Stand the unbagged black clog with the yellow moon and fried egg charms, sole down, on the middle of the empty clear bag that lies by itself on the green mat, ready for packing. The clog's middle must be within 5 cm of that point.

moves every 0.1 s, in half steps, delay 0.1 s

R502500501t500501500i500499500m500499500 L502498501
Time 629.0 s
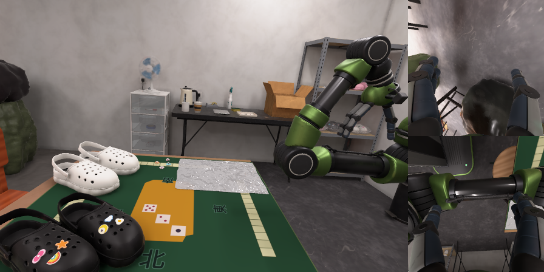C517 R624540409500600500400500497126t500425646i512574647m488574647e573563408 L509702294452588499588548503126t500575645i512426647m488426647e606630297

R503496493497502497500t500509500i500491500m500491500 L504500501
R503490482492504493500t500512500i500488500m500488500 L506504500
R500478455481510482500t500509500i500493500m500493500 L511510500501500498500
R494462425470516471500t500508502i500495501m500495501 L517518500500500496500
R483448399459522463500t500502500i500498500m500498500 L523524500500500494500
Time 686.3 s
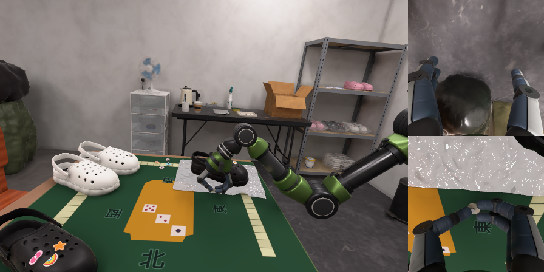C517 R517607427493600500599507510007t500484628i512509629m488507630e606603419 L550709296480598499598520503126t500575645i512426647m488426647e622612298

R513478460497500529500
R513482456499500530500
R512490457499500530500
R510496463500500523500
R509500471498500516500
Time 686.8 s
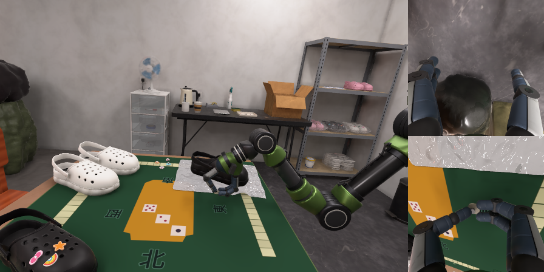C517 R518604418471596499595528510007t500484628i512509629m488507630e616611415 L550709296480598499598520503126t500575645i512426647m488426647e622612298

R505500482498500510500
R503500493
hold
hold
hold
Rt500495502i500499500
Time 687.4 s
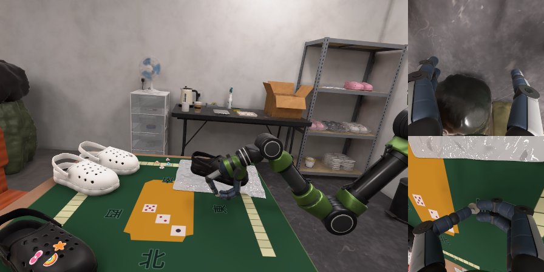C517 R519604415466594499593534510007t500484628i512509629m488507630e620613413 L550709296480598499598520503126t500575645i512426647m488426647e622612298

Ri500499500
Rt500495502i500501500
Rt500495502i500501500m500501500
Rt500495502
hold
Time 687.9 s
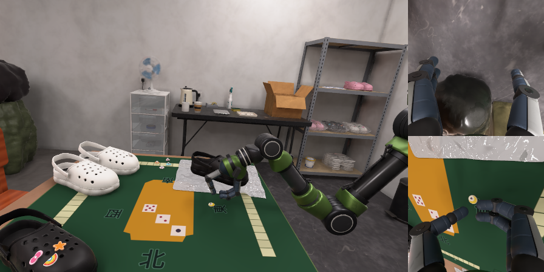C517 R519604415466594499593534510013t500478631i512510629m488506629e620613413 L550709296480598499598520503126t500575645i512426647m488426647e622612298

Rt500498502
Rt500498502
hold
Rt500498502
Rt500498502
Rt500498502
Rt500498501
R502498501502498501500t500494496i500512501m500514501
R503494499515492501500t500502494
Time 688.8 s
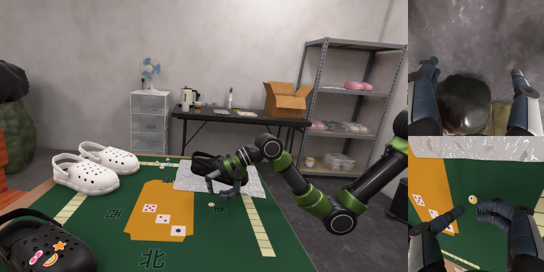C517 R519604415466594499593534510023t500470635i512512630m488510630e620613413 L550709296480598499598520503126t500575645i512426647m488426647e622612298

R503488497529482503500t500504495m500512501
R502480494552468503500t500507497
R502474494574456503500t500505499
R503470493589446502500
R503470493594442500500
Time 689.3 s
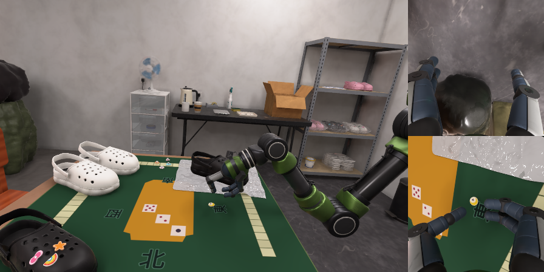C517 R519600415461588529586523546028t500476630i512521631m488521631e620613409 L550709296480598499598520503126t500575645i512426647m488426647e622612298

R504470495595442498500
R503470497594442495500
R503470497595442493500
R503470497595442493500
R503470497593442491500
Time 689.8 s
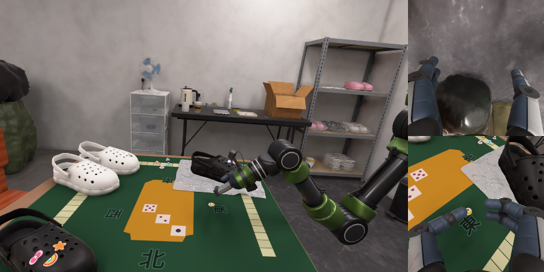C517 R519593415443555561556471578028t500477630i512522631m488521631e624615404 L550709296480598499598520503126t500575645i512426647m488426647e622612298

R503468499594442489500
R503468499594442484500
R502468501594442484500
R499470502593444482500
R495474502589446480500
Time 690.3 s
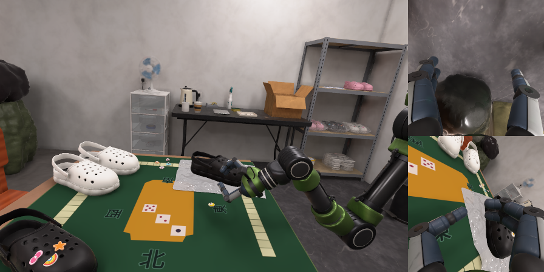C517 R519585415419518556517417552028t500477630i512522631m488521631e630618403 L550709296480598499598520503126t500575645i512426647m488426647e622612298

R495486502572456480500
R497498501552468481500
R498504499528484487500
R500502500513494494500
hold
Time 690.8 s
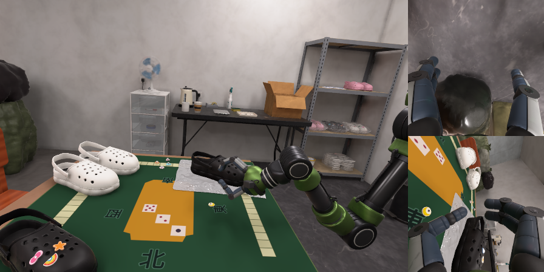C517 R517584415410510542498402520028t500477630i512522631m488521631e631619404 L550709296480598499598520503126t500575645i512426647m488426647e622612298

hold
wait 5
R499500502507494498500
R499504502517488494500
R499514504536476484500
R499520504551466472500
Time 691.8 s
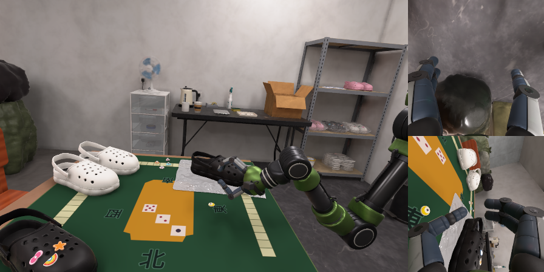C517 R517585415408510538495401513028t500477630i512522631m488521631e632619405 L550709296480598499598520503126t500575645i512426647m488426647e622612298

R499526504563456464500
R499528504569450460500
R499530504571446454500
R497530503570444452500
R497530503567442448500
